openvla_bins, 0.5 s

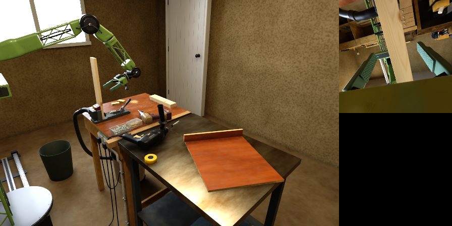R -455 -187 1635, -72 56 -42, 65 31 -70, 104. Base. Camera 1589, 0 -91 -41

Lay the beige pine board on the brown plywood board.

117 118 113 115 121 143 254 128 128 128
